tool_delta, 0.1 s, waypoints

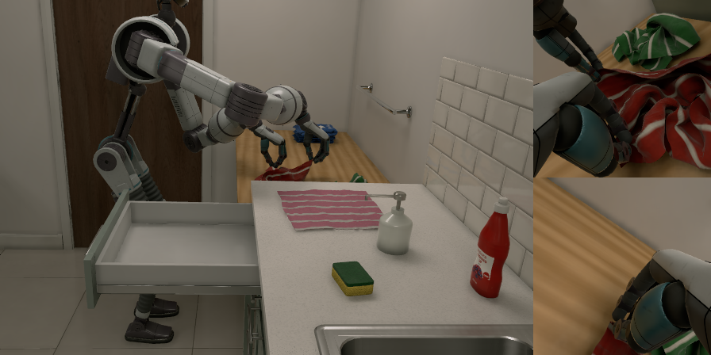R 224 608 2003, -9 100 0, 100 9 3, 0, tips 22 52 152, 30 70 154, 6 69 153. L 59 642 2004, 7 100 -1, -100 7 5, 0, tips 22 -53 150, 30 -68 153, 6 -68 153. Base. Camera 1503, 2 33 94, 100 -5 0

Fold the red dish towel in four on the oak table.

R500500500499500500500t501505499i499495498m500499500 L496502486502500501500t500498499i500502499m500500500 B500500500
